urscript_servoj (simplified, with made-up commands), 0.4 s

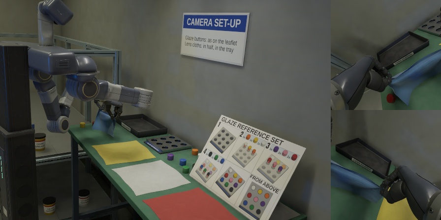R joints -1 75 -91 102 31 -106 110, 431 64 130, 16 5 -99, 97 -22 14, 0, tips 16 30 123, 23 45 124, 6 45 124, -10 43 56, -22 42 51. L joints 6 21 19 115 23 -99 -26, 474 262 130, 13 -11 -99, -97 19 -15, 0, tips 17 -35 123, 23 -45 124, 5 -38 120, -10 -43 56, -22 -42 51. Torso joints 607. Base. Camera -525 -1304 627, 67 69 -26, 73 -68 6
right: servoj([-0.0225, 1.3155, -1.5909, 1.7822, 0.5495, -1.8505, 1.9180])
right: rq_move(255)
right: set_thumb([0.016, 0.030, 0.123])
right: set_index([0.023, 0.045, 0.124])
right: set_middle([0.006, 0.045, 0.124])
right: set_ring([-0.010, 0.043, 0.056])
right: set_little([-0.022, 0.042, 0.051])
left: servoj([0.1118, 0.3671, 0.3389, 2.0156, 0.3963, -1.7246, -0.4489])
left: rq_move(255)
left: set_thumb([0.017, -0.035, 0.123])
left: set_index([0.023, -0.045, 0.124])
left: set_middle([0.005, -0.038, 0.120])
left: set_ring([-0.010, -0.043, 0.056])
left: set_little([-0.022, -0.042, 0.051])
set_torso([0.607])
set_base([0.000, 0.000, 0.0000])

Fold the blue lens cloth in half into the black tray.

right: servoj([-0.0349, 1.4131, -1.5573, 1.7868, 0.5495, -1.9091, 1.8840])
right: set_thumb([0.021, 0.072, 0.102])
right: set_index([0.015, 0.026, 0.113])
right: set_middle([0.003, 0.027, 0.111])
right: set_little([-0.021, 0.041, 0.052])
left: servoj([0.1102, 0.4748, 0.3406, 2.0286, 0.4158, -1.7494, -0.4096])
left: set_thumb([0.021, -0.074, 0.100])
left: set_index([0.015, -0.026, 0.113])
left: set_middle([0.003, -0.028, 0.112])
left: set_little([-0.021, -0.041, 0.052])
set_base([0.000, 0.000, -0.0003])
